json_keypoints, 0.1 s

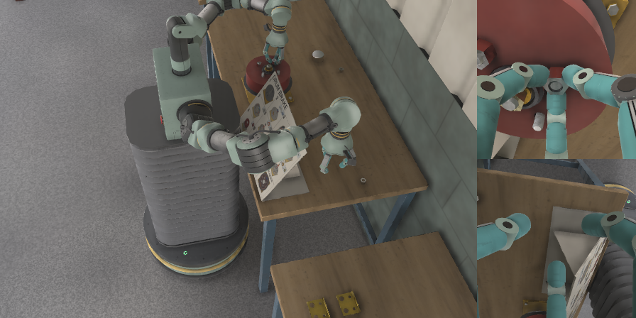R 443 -428 323, 1 0 -100, -93 36 0, 50, tips 0 -33 147, 28 16 147, -28 17 146. L 449 289 145, -9 -10 -99, 65 75 -13, 13, tips 0 14 146, 12 -8 146, -13 -7 147. Base. Camera -30 -1243 1518, 12 59 -80, 98 -20 0
{"right": {"points": [442.6, -429.0, 443.5, 476.0, -441.2, 323.6, 410.8, -415.7, 323.3], "thumb": [0.0, -33.4, 146.6], "index": [28.4, 16.3, 146.6], "middle": [-28.4, 16.5, 146.3]}, "left": {"points": [460.3, 301.3, 263.4, 460.2, 301.7, 142.3, 438.7, 277.0, 146.7], "thumb": [0.0, 14.3, 146.0], "index": [12.3, -8.1, 146.2], "middle": [-12.7, -7.3, 147.0]}, "base": [0.0, 0.0, 0.000]}

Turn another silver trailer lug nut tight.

{"right": {"points": [442.6, -429.1, 443.5, 476.1, -441.3, 323.6, 410.6, -415.6, 323.4], "thumb": [0.0, -33.7, 147.0], "index": [28.7, 16.0, 146.8], "middle": [-28.5, 16.7, 146.5]}, "left": {"points": [460.6, 300.9, 264.3, 459.4, 291.3, 144.2, 439.9, 287.2, 146.5], "thumb": [0.0, -1.6, 138.1], "index": [-7.1, 5.3, 132.9], "middle": [9.8, 4.7, 132.4]}}
